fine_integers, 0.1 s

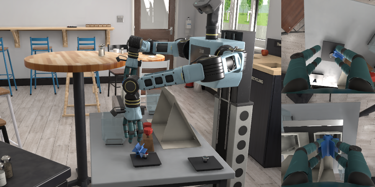R 426 -237 249, 18 -3 -98, -18 -98 -1, 14, tips 19 -16 129, 19 14 129, -19 15 129, -19 -15 129. L 562 268 132, 0 0 -100, 0 -100 0, 36, tips 18 26 131, 19 -26 131, -19 -26 131, -19 26 131. Base. Camera 925 1404 633, -32 -91 -26, -94 33 1
42554,-23729,24933,31068,-2772,2884,1398,1861,-1568,12936,1857,1449,12935,-1857,1494,12931,-1857,-1491,12928,56162,26836,13162,-31402,19,78,3639,1849,2644,13119,1857,-2615,13114,-1857,-2643,13127,-1857,2637,13088,0,0,0

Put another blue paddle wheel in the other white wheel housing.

42426,-23662,24469,31102,-2770,2288,0,1861,-1265,12835,1857,943,12738,-1857,794,12631,-1857,-791,12628,56180,26857,13139,-31400,20,79,3638,1849,2656,13123,1857,-2588,13084,-1857,-2679,13134,-1857,2610,13097,1,0,1
